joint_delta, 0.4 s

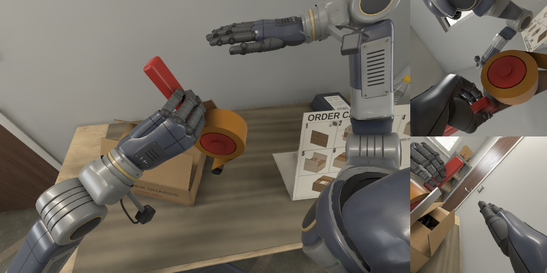R joints 63 73 -34 93 108 -92 -32, 458 -258 392, 28 34 -90, 42 80 43, 29, tips 55 104 74, 27 144 96, 4 153 102, -17 145 97, -40 123 85. L joints 35 37 -73 135 35 -29 -52, 362 -88 393, 82 -57 -4, 48 73 -49, 16, tips 16 -29 124, 23 -60 125, 4 -60 125, -13 -60 121, -27 -58 108. Torso joints 568. Base. Head -20 50. Camera 106 -28 625, 60 -22 -77, -34 -94 0

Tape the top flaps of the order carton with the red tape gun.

R372574484360548437408499i500500500m500500501r500500500l500500500 L499497500501499501501485t503455476i497521491m501510496r501506498l501504499 B500500500 E499500
